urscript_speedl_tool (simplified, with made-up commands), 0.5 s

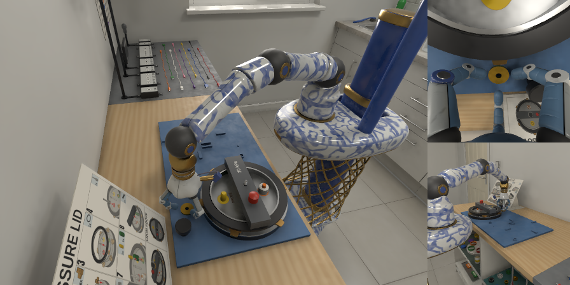R -65 612 424, 0 100 -1, -33 -1 -94, 47, tips 0 -32 133, 27 16 132, -28 16 132. Base. Camera 639, 2 64 76, 100 -3 0

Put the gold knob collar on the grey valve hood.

speedl(in_tool([-0.002, -0.001, 0.031, 0.00, 0.00, 0.00]), a=5)
rq_move(174)
set_thumb([0.000, 0.005, -0.002])
set_index([-0.006, -0.002, 0.000])
set_middle([0.005, -0.002, 0.000])
set_base([0.000, 0.000, 0.000])
